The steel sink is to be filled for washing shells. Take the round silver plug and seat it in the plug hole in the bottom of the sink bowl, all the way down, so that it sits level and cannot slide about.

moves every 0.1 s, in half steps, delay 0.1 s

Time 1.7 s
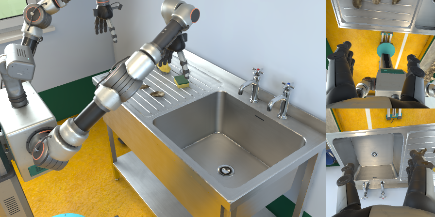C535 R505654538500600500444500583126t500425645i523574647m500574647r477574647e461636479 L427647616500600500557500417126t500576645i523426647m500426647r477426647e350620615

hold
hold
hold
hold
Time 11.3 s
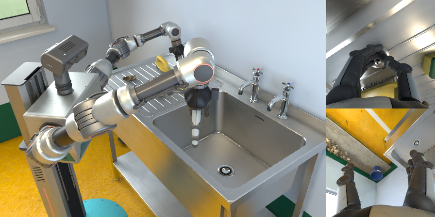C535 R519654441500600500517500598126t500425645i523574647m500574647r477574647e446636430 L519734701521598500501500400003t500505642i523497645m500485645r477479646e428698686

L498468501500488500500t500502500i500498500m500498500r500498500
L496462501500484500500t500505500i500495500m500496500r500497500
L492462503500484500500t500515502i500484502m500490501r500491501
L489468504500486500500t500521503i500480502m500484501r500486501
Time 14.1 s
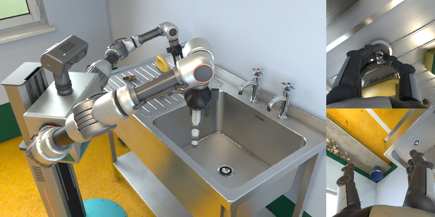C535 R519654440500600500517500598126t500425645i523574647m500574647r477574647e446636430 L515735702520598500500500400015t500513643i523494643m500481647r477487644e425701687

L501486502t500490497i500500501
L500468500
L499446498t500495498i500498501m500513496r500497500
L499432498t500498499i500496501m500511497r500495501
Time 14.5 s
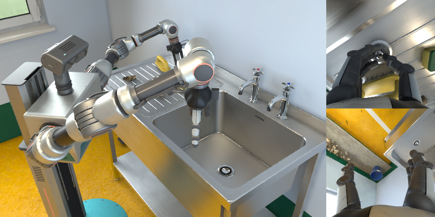C535 R519654441500600500517500598126t500425645i523574647m500574647r477574647e446636430 L515729702520598500500500400015t500513644i523493644m500480647r477487644e426699687

L492422490
L484418478i500498501r500498501
L468432460t500494498
L457450446t500493497i500501500m500510497r500501500
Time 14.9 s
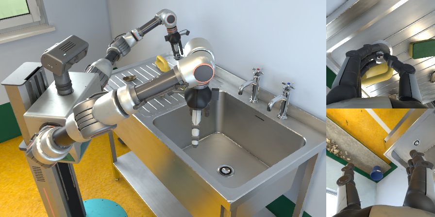C535 R519654441500600500517500598126t500425645i523574647m500574647r477574647e446636430 L511712697521598500500500400016t500515645i523490645m500482647r477483645e428696686

L453472443t500491497i500502500m500511497r500502500
L454490444t500490496i500503499m500512496r500503499
L454498444t500490496m500513496e470516505
Re499498498 L453500441i500502499m500514495r500502499e463506505
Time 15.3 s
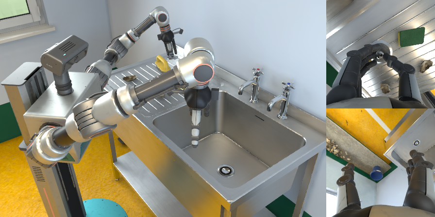C535 R519654441500600500517500598126t500425645i523574647m500574647r477574647e446635429 L501708684521598501501501400015t500514644i523492645m500481648r477486645e422700687

L453502443e462502506
L461502452r500501500e474502503
L476500468e482498502
L489502487
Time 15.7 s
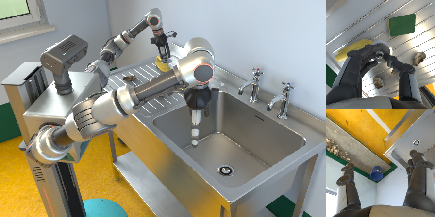C535 R519654441500600500517500598126t500425645i523574647m500574647r477574647e446635429 L493708674521598501501501400015t500514644i523493644m500481648r477487644e415700688

Lt500493497i500499500r500499500
Lt500497499i500497501m500512496r500497501
Lt500498500m500511497
R500496500 L499496498r500497501
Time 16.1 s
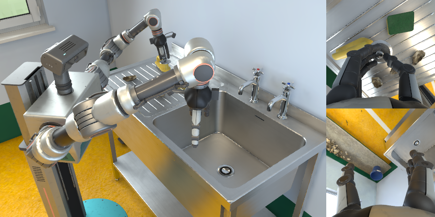C535 R519654441500600500517500598126t500425645i523574647m500574647r477574647e446635429 L493708674520598500500500400016t500515645i523491645m500482647r477485645e415700688

R500484500e500484500 L499484498t500496499m500510497e500484500
R500468500e499466498 L500468500m500508497e500466500
R500456500e500458500 L500456500e500458500
R499456498e501458502 L498454501e500458500
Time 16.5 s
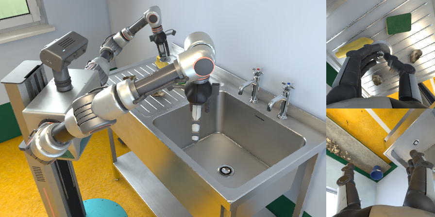C535 R519647441500600500517500598126t500425645i523574647m500574647r477574647e447629430 L493701674520598500500500400016t500516645i523491645m500483647r477483646e416694688

R500462500e499460498 L500460500e498460501
R501474502e498468494 L502474499e498470501
R500490500
hold
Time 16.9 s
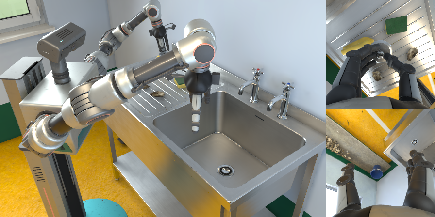C535 R519642441500600500517500598126t500425645i523574647m500574647r477574647e446623429 L493695674520598500500500400016t500516645i523491645m500483647r477483646e415687688

hold
hold
hold
B500500499
B500500490
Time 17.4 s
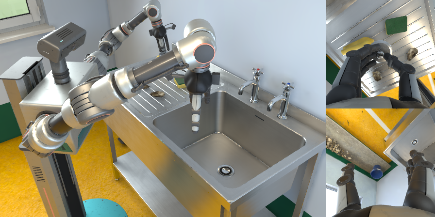C535 R519642441500600500517500598126t500425645i523574647m500574647r477574647e446623429 L493695674520598500500500400016t500516645i523491645m500483647r477483646e416688688

B500500477
B500500462
L499498498 B500500450
B500500440
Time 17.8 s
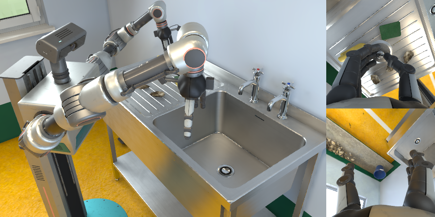C535 R510642429500600500526500597126t500425645i523574647m500574647r477574647e434623423 L505696663520598498492500400016t500516645i523491645m500483647r477483646e432688683

B500500434
B500500430
B500500430
B500500432
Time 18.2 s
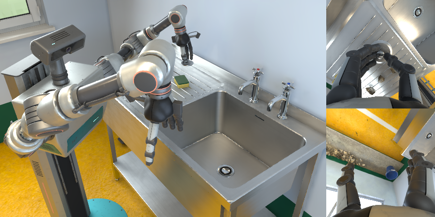C535 R486642404500600500545500589126t500425645i523574647m500574647r477574647e409623413 L529696635519598494471500404016t500516645i523491645m500483647r477483646e463688669

B500500438
B500500447
B500500458
B500500471
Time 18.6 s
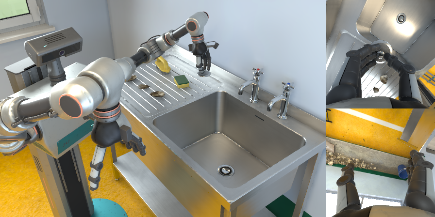C535 R460642387500600500561500579126t500425645i523574647m500574647r477574647e389623410 L544695606518598491454500411016t500516645i523491645m500483647r477483646e484688653

B500500486
hold
hold
L507502485 B500500500
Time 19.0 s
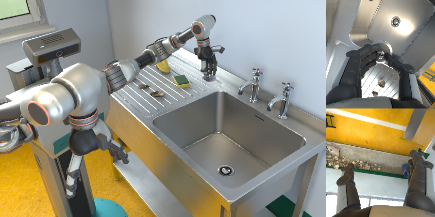C535 R455642384500600500564500577126t500425645i523574647m500574647r477574647e386623410 L547695599518598490451500413016t500516645i523491645m500483647r477483646e487688650

L514506462
L521522444
L523540436
L522560437t500494498
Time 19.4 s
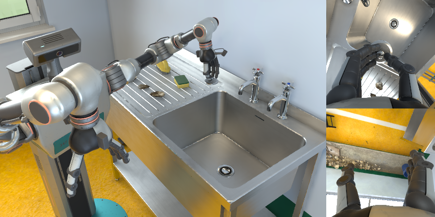C535 R454642384500600500564500577126t500425645i523574647m500574647r477574647e386623410 L551699590518598491451500413016t500516645i523491645m500483647r477483646e492685647

L519578443t500492497i500501500m500509497r500501500
L514590449t500491497m500510497r500502500
L511594457t500490496i500502499m500511496
L507598464t500489496m500512496r500502499
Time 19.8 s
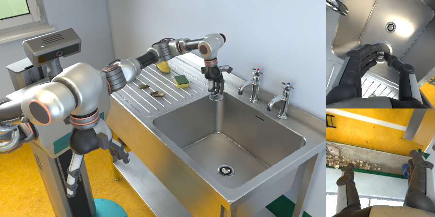C535 R454642384500600500564500577126t500425645i523574647m500574647r477574647e386623410 L555717578517598491451501413015t500516645i523491645m500482647r477484646e494684645

L506600468t500489495i500502499m500513495r500502499
L505600470t500489496
L505600470i500502500m500514495r500502500
L505600470
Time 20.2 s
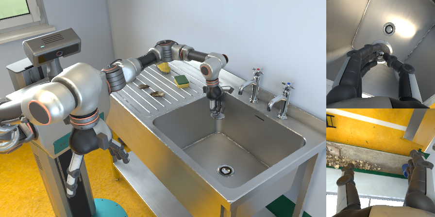C535 R454642384500600500564500577126t500425645i523574647m500574647r477574647e386623410 L556739570517598491451500413015t500514645i523493644m500482648r477486645e497684642

L505600470
L505600470
L505602470
Re500500500 L506602471497502497500e535504462
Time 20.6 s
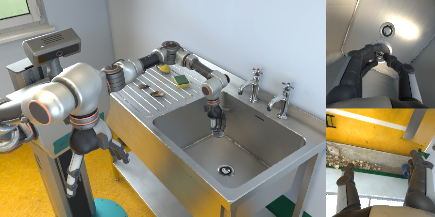C535 R454642384500600500564500577126t500425645i523574647m500574647r477574647e386623410 L557762563517598491451500413015t500514645i523494644m500481648r477488645e504685635

L506598471
L505580475
L501566480
L500544487
